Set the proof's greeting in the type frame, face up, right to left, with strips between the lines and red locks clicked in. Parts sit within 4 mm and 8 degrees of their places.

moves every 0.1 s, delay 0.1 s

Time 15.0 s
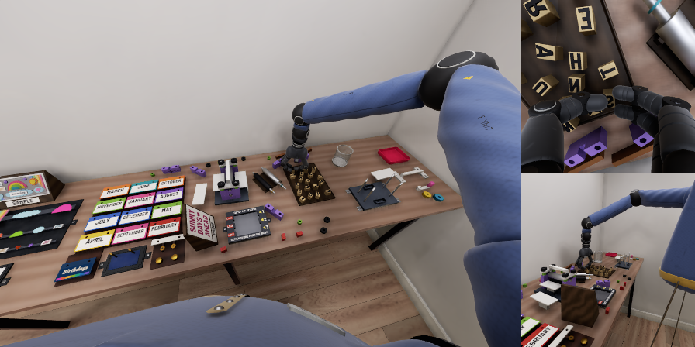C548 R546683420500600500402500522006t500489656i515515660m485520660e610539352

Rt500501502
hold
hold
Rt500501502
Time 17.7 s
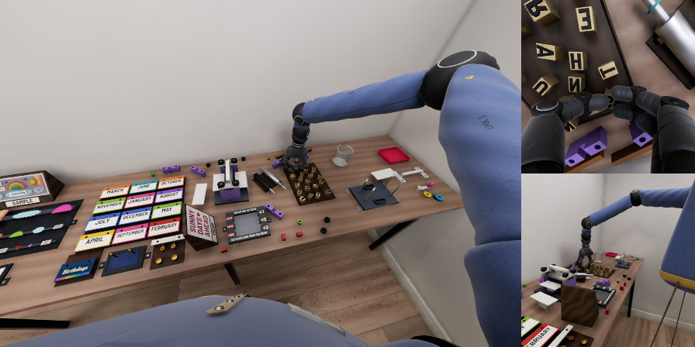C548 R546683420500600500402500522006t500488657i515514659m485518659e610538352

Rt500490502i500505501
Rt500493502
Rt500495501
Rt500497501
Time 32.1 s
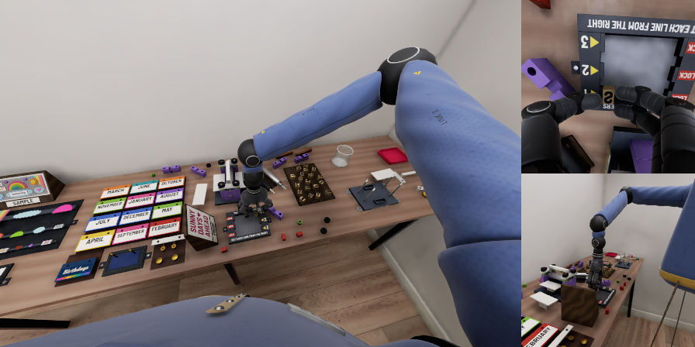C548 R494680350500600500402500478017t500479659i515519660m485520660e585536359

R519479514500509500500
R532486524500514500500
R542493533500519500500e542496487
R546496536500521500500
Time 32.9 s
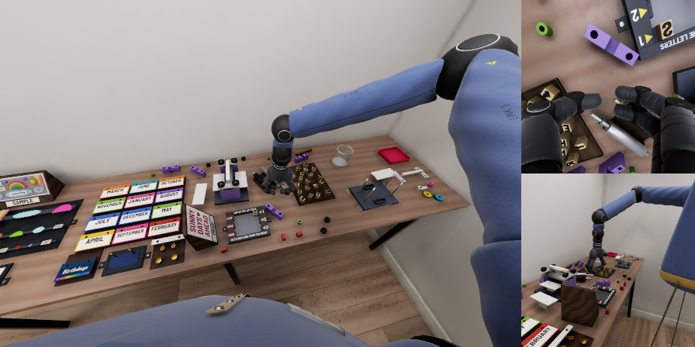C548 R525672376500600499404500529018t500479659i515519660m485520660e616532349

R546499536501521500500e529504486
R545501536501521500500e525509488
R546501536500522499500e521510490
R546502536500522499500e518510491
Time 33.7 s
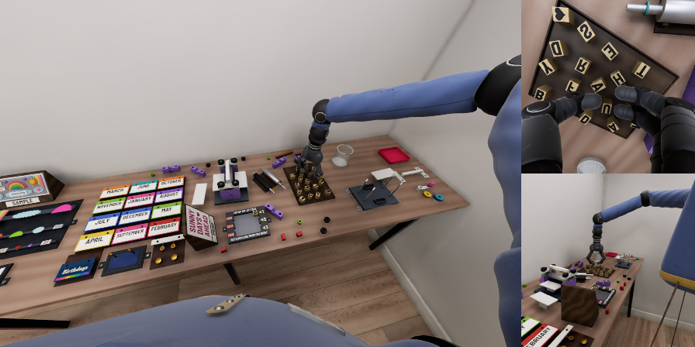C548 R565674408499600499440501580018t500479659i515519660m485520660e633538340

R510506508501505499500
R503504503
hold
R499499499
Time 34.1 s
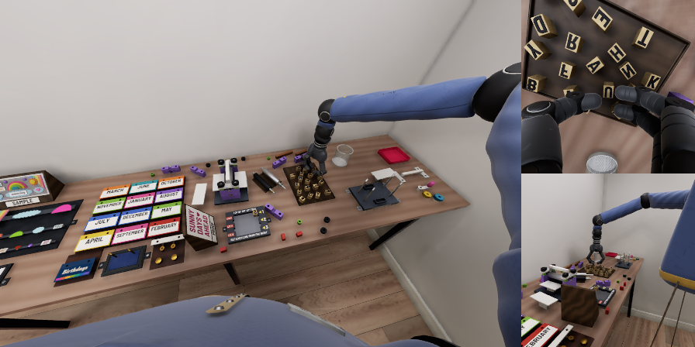C548 R569677411500600499446501584018t500479659i515519660m485520660e633539340

hold
R499499499
R499503499
R499507499501500500500
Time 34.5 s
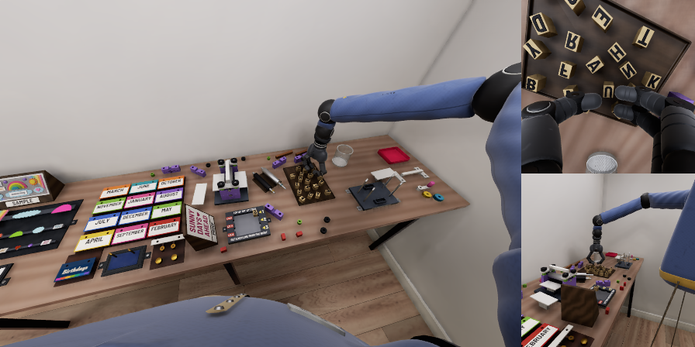C548 R570678411500600499446501584018t500479659i515519660m485520660e633540340

R498510499
R498510499
R499508499
R499505499
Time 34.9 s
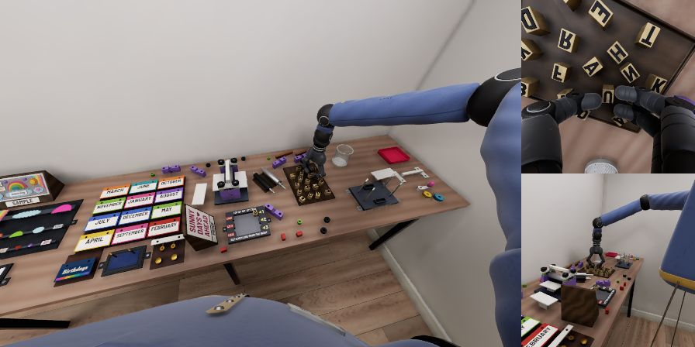C548 R569682411500600500446500584018t500479659i515519660m485520660e633543340

hold
hold
hold
Rt500506500i500495500m500494500
hold
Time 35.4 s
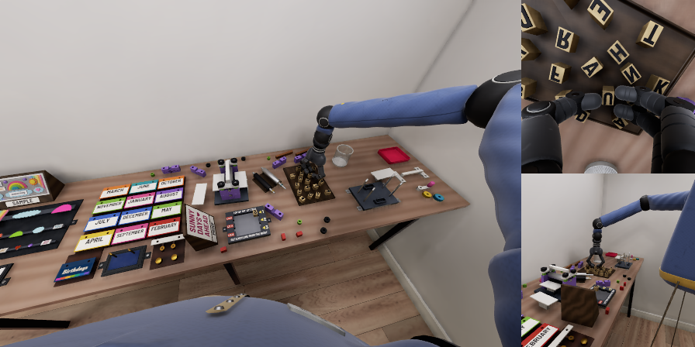C548 R569683411500600500446500584015t500480659i515518660m485519661e633544340

Rt500506500i500495500m500494500
Rt500500499i500499499m500499499
Rt500502497i500498498m500498497
Rt500503497i500497498m500497497
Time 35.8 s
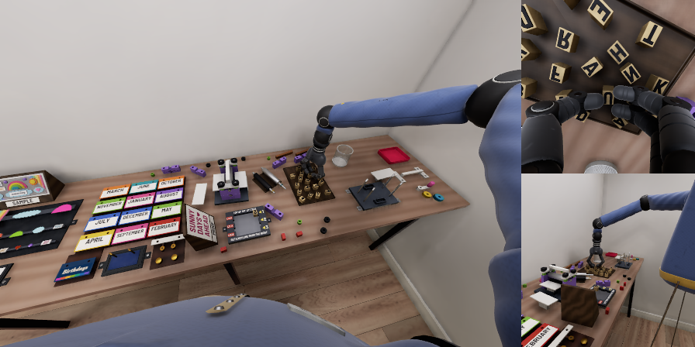C548 R569683411500600500446500584011t500482659i515516660m485516660e633544341

R499495499
R499488499m500497499e501493499
R499478499e500488499
R498469498e502483497
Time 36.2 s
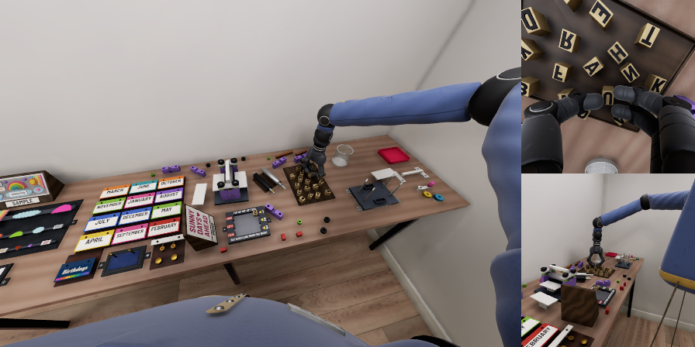C548 R569678411500600500446500584011t500482659i515516660m485516660e634540340

R488468491500496499500e500483498
R472474480500489498500e492484503
R459483471500484497500e484485508
R452489467500481497500e479487511
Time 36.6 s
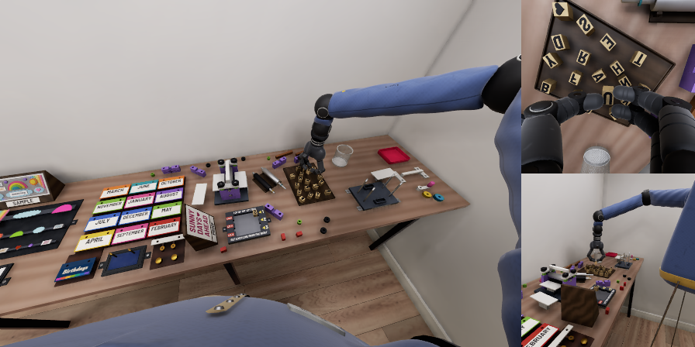C548 R559668403502600501434500575011t500482659i515516660m485516660e631532340

R450494464499479497500e475490513
R451496463499479497500e470493515
R449496462499479497500e467494516
R449497463499479497500e463495517
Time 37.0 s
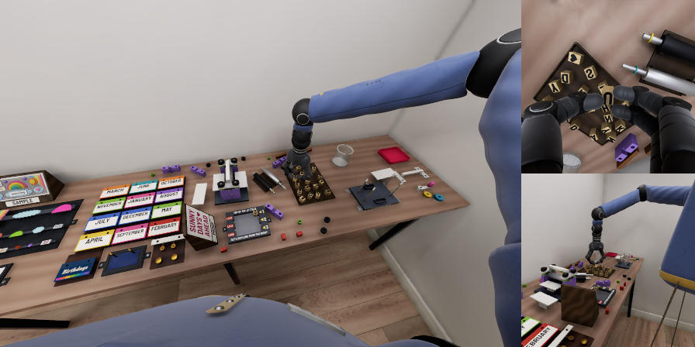C548 R538666387507600503414504551011t500482659i515516660m485516660e618527347

R450499463498479497500e460496517
R450499463498480497500e455499517
R449500463498480497500e453499516
R449501463498479497500e448499515
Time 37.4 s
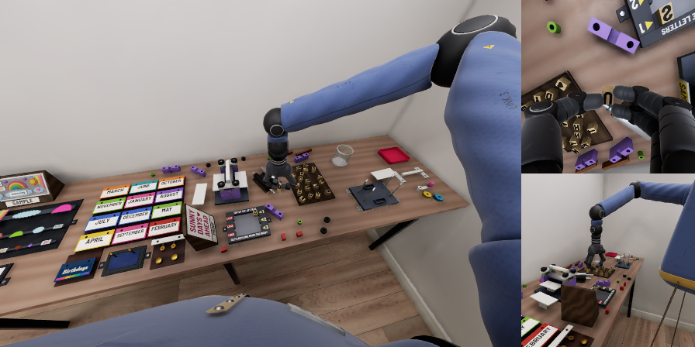C548 R516666371511599503403510520011t500482659i515516660m485516660e598524354

R450502463497480496500
R451503463497480496500
R453505465497481497500
R461507471498484498500e452506506
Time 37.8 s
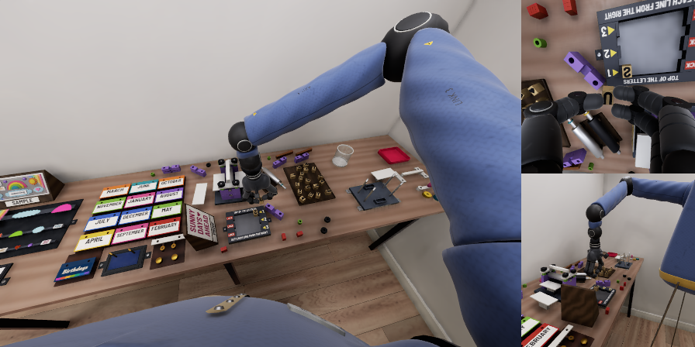C548 R496667355515599504402515489011t500482659i515516660m485516660e573525359

R472510479498489498500
R484513488499494499500
R494511495
hold
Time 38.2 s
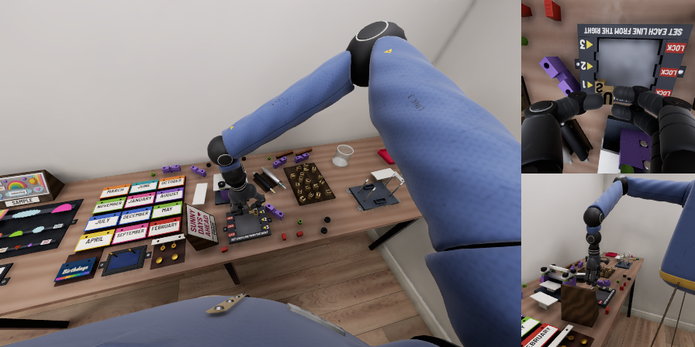C548 R488673349517598504404517478011t500482659i515516660m485516660e562529361

hold
R499499499500499500500
hold
hold
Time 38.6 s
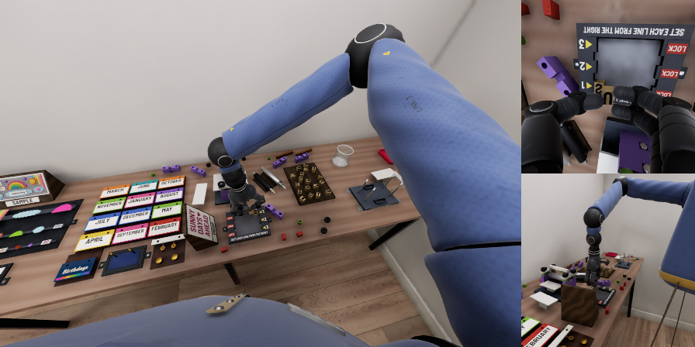C548 R488673349517599504404517477011t500482659i515516660m485516660e562529361

R499503499499500501500
R499508500498500501500
R500510500
R499510499
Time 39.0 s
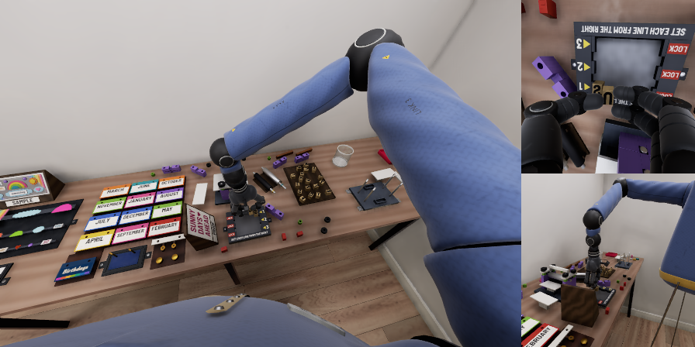C548 R488676349516599502404516477011t500482659i515516660m485516660e563532361

R499510499
R499510499
R500508499
R501505499
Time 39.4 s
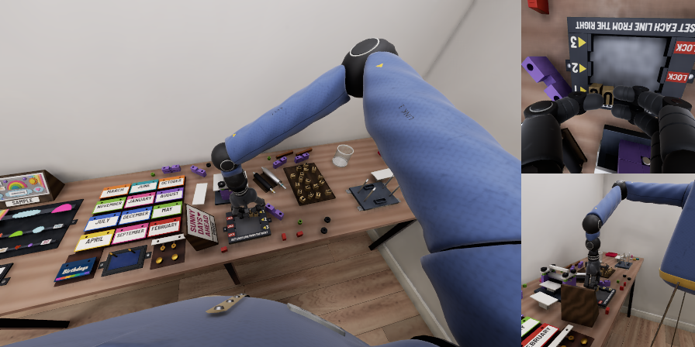C548 R488681349516599502404516477011t500482659i515516660m485516660e562536362

hold
hold
hold
Rt500503499m500498500
Rt500501500i500499500m500499500
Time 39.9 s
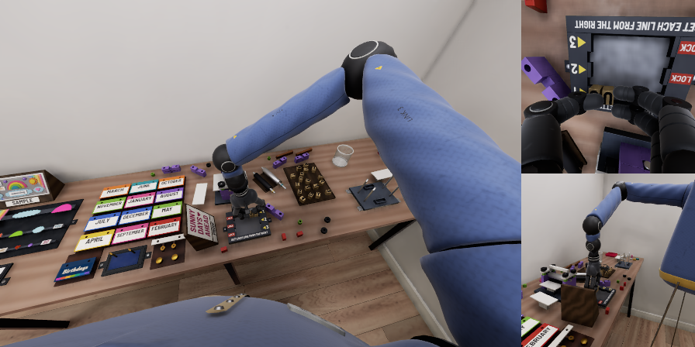C548 R488681349516599502404516477011t500482659i515516660m485516660e563536362

Rt500499500i500501500m500501500
Rt500497500i500503500m500503500
hold
hold
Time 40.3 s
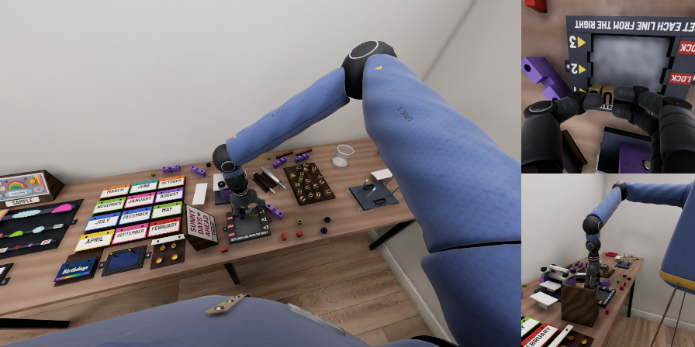C548 R488681349516599502404516477015t500480659i515518660m485518660e563536362

R499498500
R499492500
R500485501e506488499
R508479508500500501500e516483497
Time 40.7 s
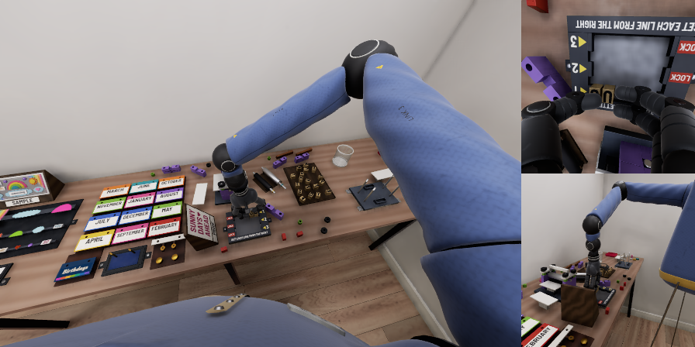C548 R488679349516599503404516477017t500479659i515519660m485519661e564533361

R518477518500499501500e527479495
R530481530499498501500
R538486538499497502500
R542489543499497503500
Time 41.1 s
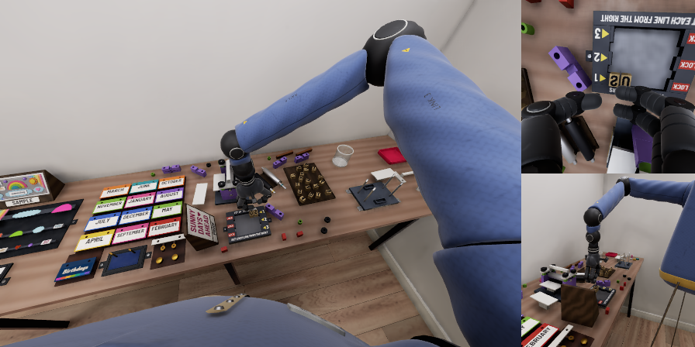C548 R499671360514599502404514475017t500479659i515519660m485519661e580525359

R541492542499497502500e543491490
R541493542500497502500e537491489
R539494542500497502500e536494489
R540495541500497502500e532499490
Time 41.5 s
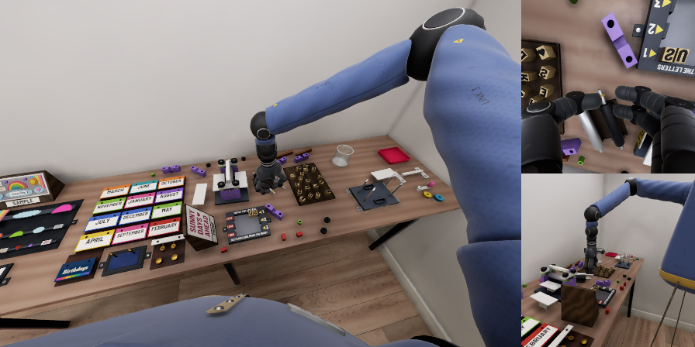C548 R517668379509600501405509470017t500479659i515519660m485519661e597521354

R541497541500497502500e528501491
R542500542500497502500e525504492
R541502543500497502500e522506493
R541504542500497502500e517508495
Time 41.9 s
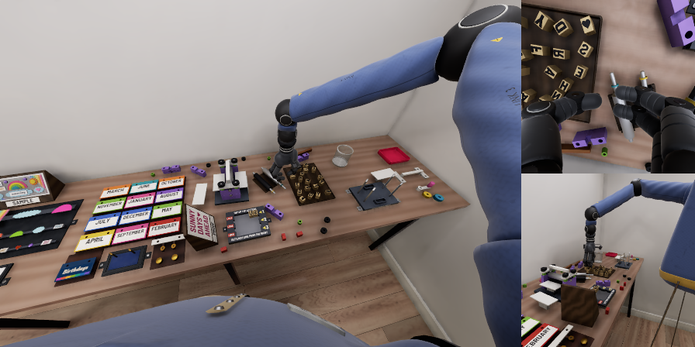C548 R535668398506600500406506465017t500479659i515519660m485519661e609522350

R541505542500497502500e516513496
R540507541501497502500e519526497
R540510541501497502500e514527499
R536510537501497502500
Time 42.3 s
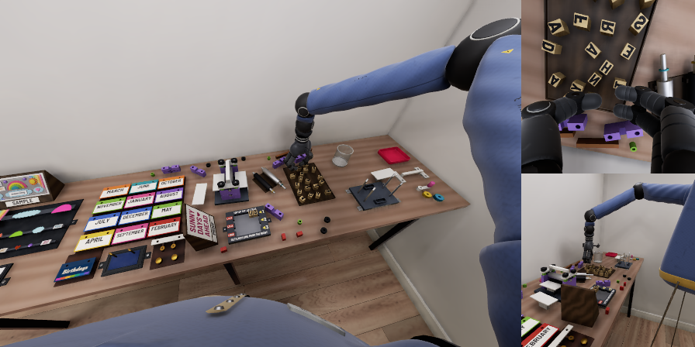C548 R556672420501600499408501460017t500479659i515519660m485519661e616530348

R529509531501498501500e503522502
R519509520501499500500e504527502
R510508511501499500500e502522502
R503503504
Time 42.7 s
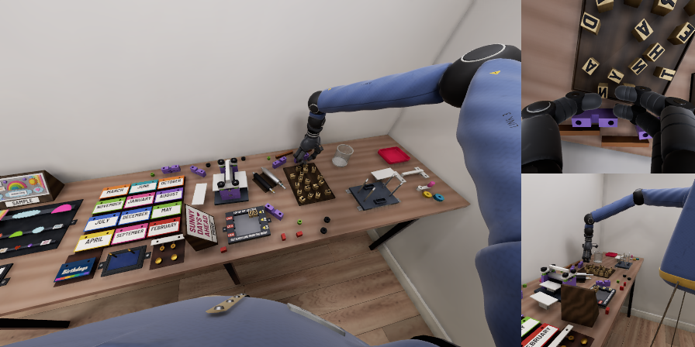C548 R565676430500600499409499458017t500479659i515519660m485519661e618538348

R500500500
hold
hold
R498503500
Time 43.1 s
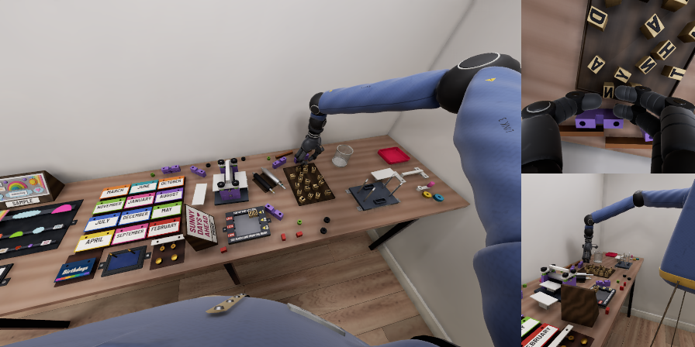C548 R566677430500600500409500458017t500479659i515519660m485519661e618539348

R499508500
R499511499
R498510498
R498507499
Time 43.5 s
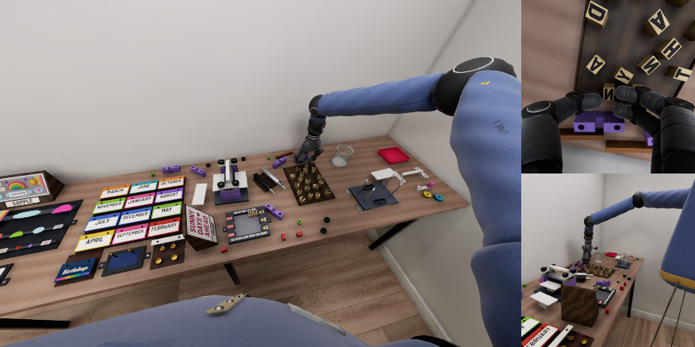C548 R566681431500600500409500458017t500479659i515519660m485519661e617542349

R499504499
R499502499
hold
hold
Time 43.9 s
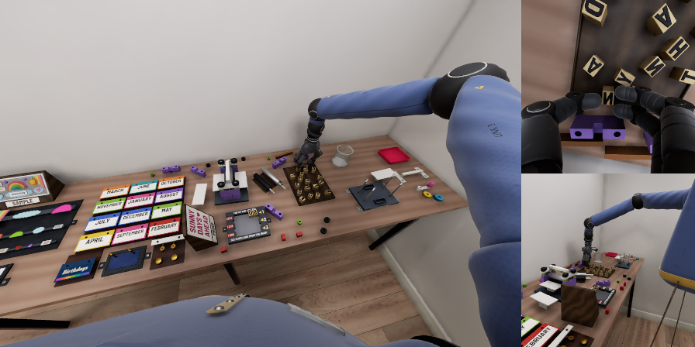C548 R566683431500600500409500458017t500479659i515519660m485519661e617543349

Rt500506500i500496500m500495500
Ri500495500m500494500
Rt500506500i500495500
Rt500500499i500499500m500499499
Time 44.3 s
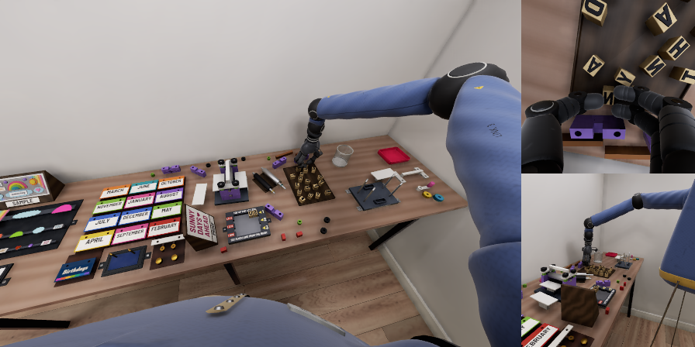C548 R566683431500600500409500458011t500483660i515516661m485516662e617543349

Rt500502497i500498498m500497497
Rt500503497m500496497
R499498499m500497498
R499491499t500504498i500498499
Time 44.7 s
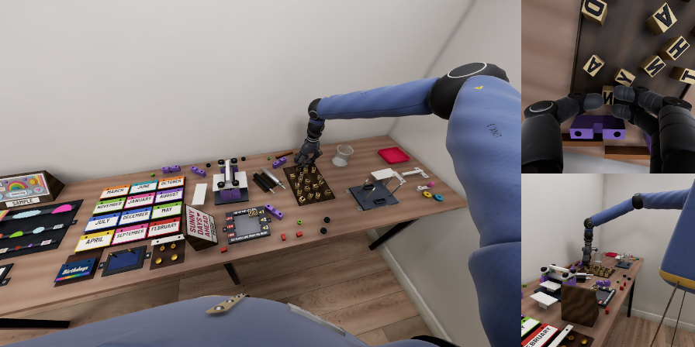C548 R566683431500600500409500458011t500482659i515516660m485516660e617543349

R499483499
R498472498
R494466494e500481498
R482468483500501499500e499480498
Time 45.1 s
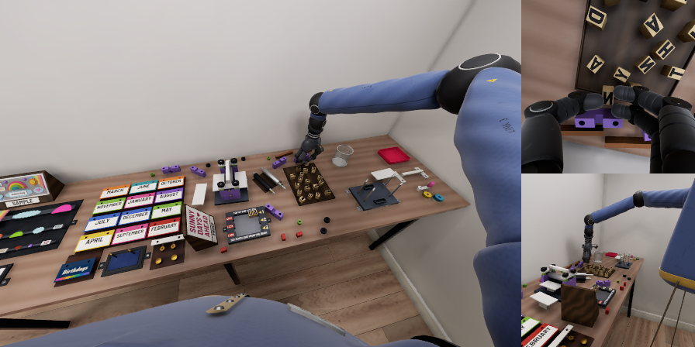C548 R565673430500600500409500458011t500482659i515516660m485516660e619536348

R468474470500502498500e497483499
R460481462500503497500
R456485458500503497500
R455489457500503498500
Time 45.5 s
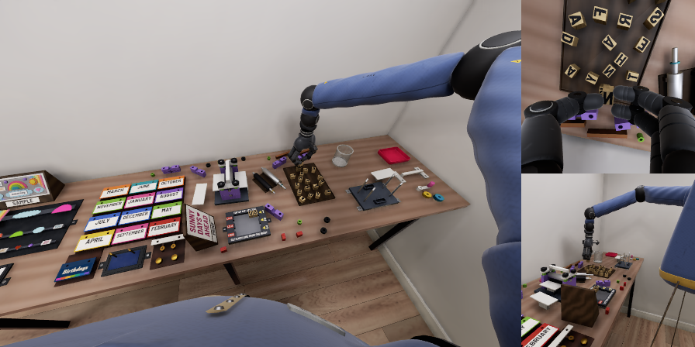C548 R549664414504600502408504461011t500482659i515516660m485516660e618529347

R455491456500503498500e485495506
R456494457500503497500e478496509
R453495456500503497500e476498510
R453497456499503498500e474502511
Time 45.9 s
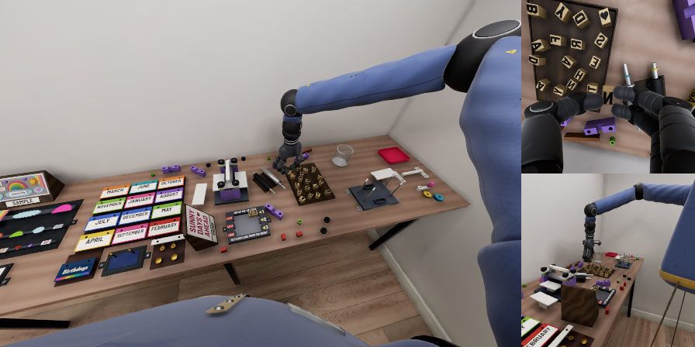C548 R530661395508600503406508466011t500482659i515516660m485516660e610526350

R455499457500503498500e472502511
R455502456500503498500
R454503456500503498500e457496512
R454504457500503497500e448489512
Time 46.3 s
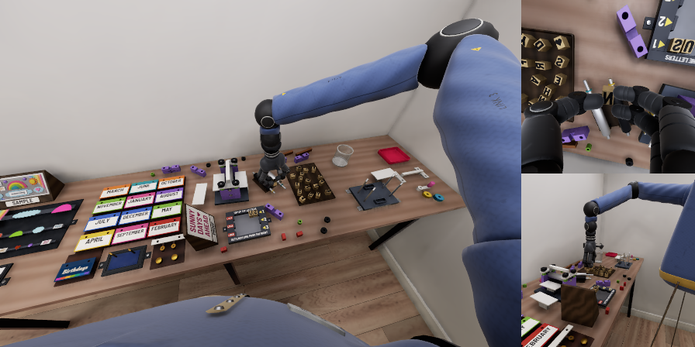C548 R510662376511599503405511471011t500482659i515516660m485516660e594525355

R455506457500503497500e450497511
R456509457500503498500e454509510
R458511459501503498500e455515509
R461513462501502498500e447503505
